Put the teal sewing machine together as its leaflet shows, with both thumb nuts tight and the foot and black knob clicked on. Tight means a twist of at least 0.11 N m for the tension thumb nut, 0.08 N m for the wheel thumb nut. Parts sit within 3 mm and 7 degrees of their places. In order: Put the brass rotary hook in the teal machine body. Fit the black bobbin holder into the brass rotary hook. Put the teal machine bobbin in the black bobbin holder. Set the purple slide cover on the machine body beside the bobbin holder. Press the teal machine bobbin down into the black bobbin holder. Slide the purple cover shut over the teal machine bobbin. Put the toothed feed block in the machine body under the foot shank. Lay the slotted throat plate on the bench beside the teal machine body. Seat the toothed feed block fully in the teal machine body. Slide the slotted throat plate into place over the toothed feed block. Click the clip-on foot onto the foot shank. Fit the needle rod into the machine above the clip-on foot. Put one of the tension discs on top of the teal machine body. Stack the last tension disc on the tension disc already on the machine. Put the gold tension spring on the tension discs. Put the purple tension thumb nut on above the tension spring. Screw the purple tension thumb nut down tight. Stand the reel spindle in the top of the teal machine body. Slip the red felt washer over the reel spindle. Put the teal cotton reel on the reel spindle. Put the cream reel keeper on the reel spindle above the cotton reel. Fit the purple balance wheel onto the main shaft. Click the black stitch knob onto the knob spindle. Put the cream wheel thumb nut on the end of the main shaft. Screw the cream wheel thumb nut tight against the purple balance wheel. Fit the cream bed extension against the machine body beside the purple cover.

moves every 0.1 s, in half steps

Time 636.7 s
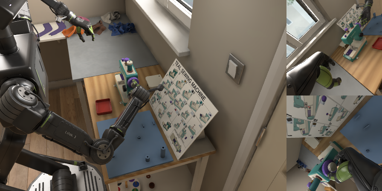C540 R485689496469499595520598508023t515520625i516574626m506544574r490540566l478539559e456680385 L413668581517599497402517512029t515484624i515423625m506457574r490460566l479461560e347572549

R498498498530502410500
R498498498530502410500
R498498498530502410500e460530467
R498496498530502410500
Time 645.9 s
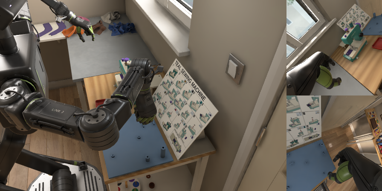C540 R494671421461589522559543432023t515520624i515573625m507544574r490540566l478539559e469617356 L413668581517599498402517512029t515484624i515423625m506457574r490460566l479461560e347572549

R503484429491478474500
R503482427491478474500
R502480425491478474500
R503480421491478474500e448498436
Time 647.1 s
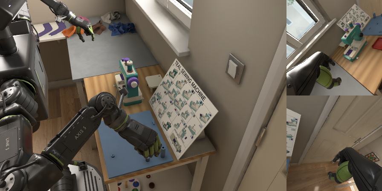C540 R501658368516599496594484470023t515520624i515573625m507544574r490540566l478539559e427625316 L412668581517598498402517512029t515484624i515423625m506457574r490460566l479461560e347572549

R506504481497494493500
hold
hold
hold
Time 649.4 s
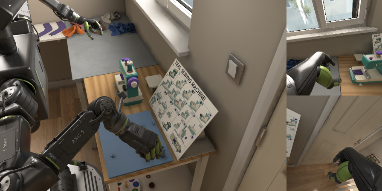C540 R502659367517598496594482472023t515520624i515573625m507544574r490540566l478539559e424626315 L426663583541584465418517445029t515484624i515423625m506457574r490460566l479461560e346575552

L534480522438438483500
L533480526430436481500
L531482529425434480500
L527486535421432479500e491520512
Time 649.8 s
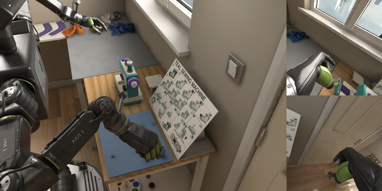C540 R502659367517598496594482472023t515520624i515573625m507544574r490540566l478539559e424626315 L435657589575550456460481410029t515484624i515423625m506457574r490460566l479461560e346578555

L523490536415432476500
L517494536411430475500
L510500537407428474500
L505508536405428473500e496518511
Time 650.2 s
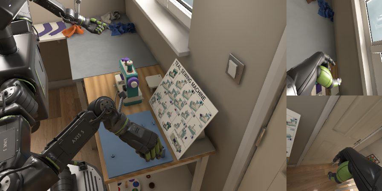C540 R502659367517598496594482472023t515520624i515573625m507544574r490540566l478539559e424626315 L440655598598510483496428431029t515484624i515423625m506457574r490460566l479461560e344583558

L500518531402430473500e500516510
L497528524400428472500e499518512
L495534515398428472500e497522512
L497536505396430469500e497524514
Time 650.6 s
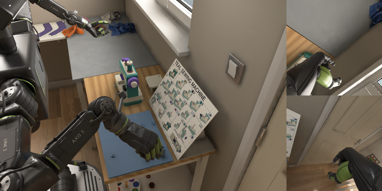C540 R502659367517598496594482472023t515520624i515573625m507544574r490540566l478539559e424626315 L439662605593497536497400501029t515484624i515423625m506457574r490460566l479461560e343588560

L502538498393430463500e496534518
L512540492391430454500
L519542488392428452500
L522540482394430453500
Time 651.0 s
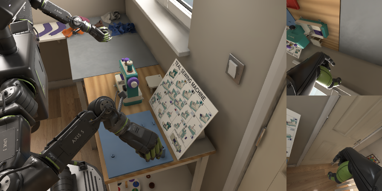C540 R502659367517598496594482472023t515520624i515573625m507544574r490540566l478539559e424626315 L440670604567515572456429555029t515484624i515423625m506457574r490460566l479461560e343597565

L521540478395434455500e498554518
L523538470395436457500
L526536467398440460500
L528530465402444462500
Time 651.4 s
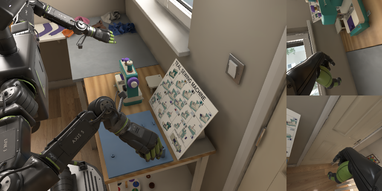C540 R502659367517598496594482472023t515520624i515573625m507544574r490540566l478539559e424626315 L445681597540562567412505548029t515484624i515423625m506457574r490460566l479461560e342609568

L526528465407448468500
L526522463412452471500e504542509
L526516465418456474500e505536507
L526514467423460477500e505538505
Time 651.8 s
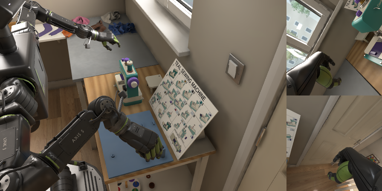C540 R502659367517598496594482471023t515520624i515573625m507544574r490540566l478539559e424625315 L451687588538588530409540498029t515484624i515423625m506457574r490460566l479461560e343619570

L523512470431464479500e503534503
L520506474438468483500
L518504475446472486500
L517502479455476488500
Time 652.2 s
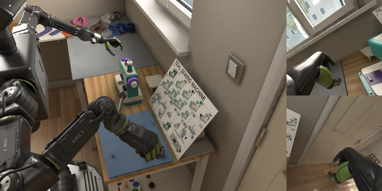C540 R502659367517598496594482472023t515520624i515573625m507544574r490540566l478539559e424626315 L456689581545589499419541458029t515484624i515423625m506457574r490460566l479461560e344626571

L514502485463482490500
L509500488471486494500
L506500491480490496500
L503498495490496498500
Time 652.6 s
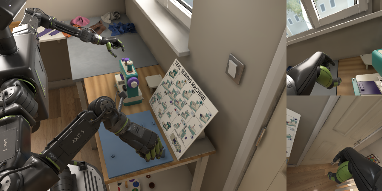C540 R502659367517598496594482472023t515520624i515573625m507544574r490540566l478539559e424626315 L458689579550586487425535444029t515484624i515423625m506457574r490460566l479461560e345629571

L500498498496498499500
hold
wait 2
Lt500501500i500497500m500500501
Lt499513501i501483498m499498511r500500503l500500501
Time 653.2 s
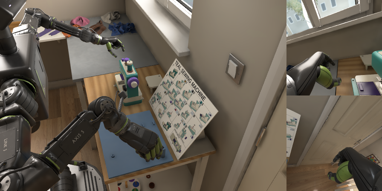C540 R502659367517598496594482472023t515520624i515573625m507544574r490540566l478539559e424626315 L458689578550585485426534442030t515484624i515422625m506457574r490460566l479461560e345629571

Lt500532497i503468494m498474535r498491529l500500515
Lt500545487i505459487m497435539r496456548l497481540
Lt500539482i505465484m499419522r493418536l492439540
Lt499524484i504479488m500439502r496422512l490419512
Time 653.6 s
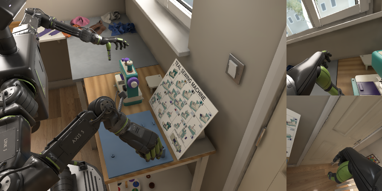C540 R502659367517598496594482472023t515520624i515573625m507544574r490540566l478539559e424626315 L458689578550585485426534443096t515530612i520377612m504389615r484403616l474426606e345629571

Lt500510491i502489492r502449491l492432485
Lm500489495l499470483
Lr503492496l501491492
L508496500t500493507i500511510m500510509r501509508l503508508
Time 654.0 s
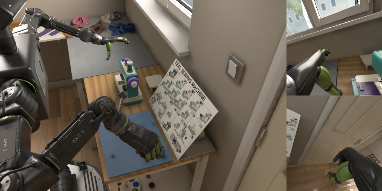C540 R502659367517598496594482472023t515520624i515573625m507544574r490540566l478539559e424626315 L458689578550585486426534443096t515536607i521371607m504370609r487370605l470378587e345629571

L527494500498504502500t500488509m500511509r500510509
L550492496495508505500t500489508i500512509m500512509r500512509l501505505
L572490489492510507500t500491505i500507504r500505504l500503503
L586488480490514508500t500499502i500503501m500501500r500503502
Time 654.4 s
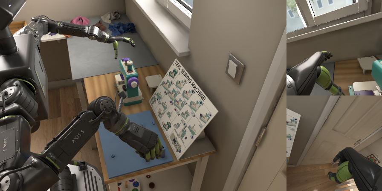C540 R502659367517598496594482472023t515520624i515573625m507544574r490540566l478539559e424626315 L471688577546586479421528446096t515523616i521384618m504383619r488383615l471385595e352641571

L594490473490516508500t500503498i500501501m500501501
L595494469490516508500t500503498
L591498466492514509500t500500499
L590502464492514510500t500497502
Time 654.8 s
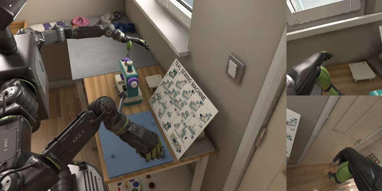C540 R503659367517598496594482472023t515520624i515573625m507544574r490540566l478539559e424626315 L491687570536587467413519454096t515525615i521384618m504384620r488383616l471387596e373653568

L585508457490516510500t500495503i500503501m500502500
L580516450488518510500t500491504i500506503m500503501
L569530445488518510500t500499500i501500500m499500500
L555544444488518510500i500498499m500499500
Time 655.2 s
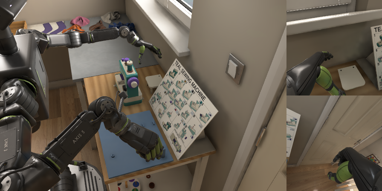C540 R503659367517598496594482472023t515520624i515573625m507544574r490540566l478539559e424626315 L508693558523586454406507465096t515519618i521387620m504385620r488383616l471387596e396657560

L535558450488516510500t500503499
L519562461490514508500t501502500
L505554477495508505500
L500536492t500501500
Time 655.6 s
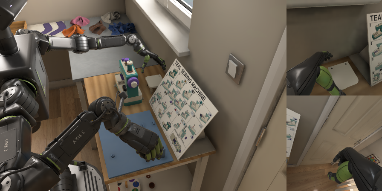C540 R503659367517598496594482472023t515520624i515573625m507544574r490540566l478539559e424626315 L512704550514584448404500474096t516522618i521385618m504385620r488384616l471387596e407661551

L496518499500500500500t499500500
hold
hold
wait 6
L498496502
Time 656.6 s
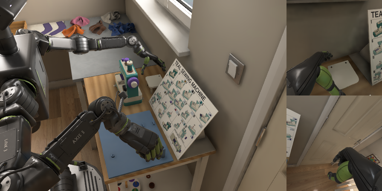C540 R503659367517598496594482472023t515520624i515573625m507544574r490540566l478539559e424626315 L511706550514584448404500474096t515522618i521385618m504385620r488384616l471387596e408662551

hold
hold
hold
L501508486
L506520473
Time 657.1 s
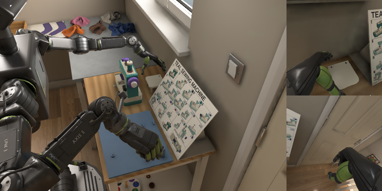C540 R503659367517598496594482472023t515520624i515573625m507544574r490540566l478539559e424626315 L511706550514584448404500473096t515522618i521385618m504385620r488384616l471387596e408662550

L507534469
L506540473
L503536484
L499526496
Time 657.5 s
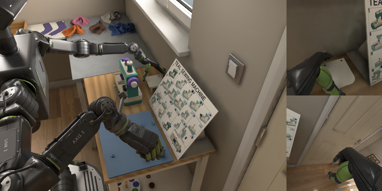C540 R503659367517598496594482472023t515520624i515573625m507544574r490540566l478539559e424626315 L513714544514584448404500474096t515522618i521385618m504385620r488384616l471387596e410665547

L498512502
hold
L498498500
Lt500495503i500504503m500504503r500504503l500505504
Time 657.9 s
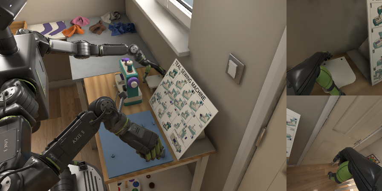C540 R502659367517598496594482472023t515520624i515573625m507544574r490540566l478539559e424626315 L513717544514584448404500473096t515522618i521385618m504385620r488384616l471387596e410666546

hold
Lt500493504i500505503m500505503r500505503
Lt500493503i500506503m500505503r500506503l501508505
Lt500492503i500506503m500505503r500506503
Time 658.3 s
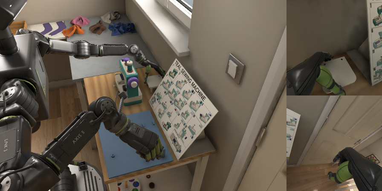C540 R503659367517598496594482472023t515520624i515573625m507544574r490540566l478539559e424626315 L513717544514584448404500473096t515514622i521391622m504391624r488390620l472395602e410666546

Lt500493502m500505502r500505502
Lt501500500i500504502m500506501r500505501
Lt500501500i500503502m500506500r500504500l500498499
Li500503501m500505500r500506500
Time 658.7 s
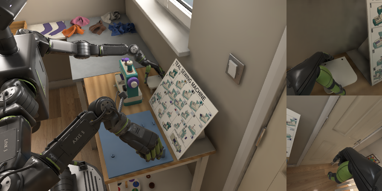C540 R503659367517598496594482472023t515520624i515573625m507544574r490540566l478539559e424626315 L513717544514584448404500474096t516514623i521396625m504398625r488396621l472396603e410666546

Li500503501m500505500r500506500
Li500507501m500505500r500506500
Li500506500m500501500r500506500
Lm500499500r500506500
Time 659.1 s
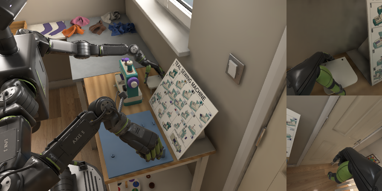C540 R503659367517598496594482472023t515520624i515573625m507544574r490540566l478539559e424626315 L513717544514584448404500473096t515515622i521402625m504401625r488404621l472395602e410666546

L498496502t500489503i500500501m500502500r500502500e503492505
L498484502t500480505i500504502m500505500l500501501
L495468505t500474505i500510503m500507500
L488458516t499478504i500513502r500505501
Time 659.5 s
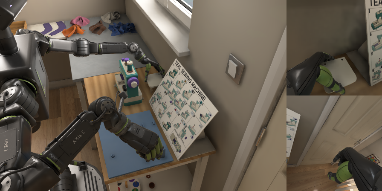C540 R503659367517598496594482472023t515520624i515573625m507544574r490540566l478539559e424626315 L513713545514584448404500473095t516510624i521400626m504400625r488404621l472396602e409664548

L480450528500502500500t499477504i500515502m500510500r500506501
L473448541
L467450548498504500500
L462456551498506500500t500476504i499512501m500508500l500499500
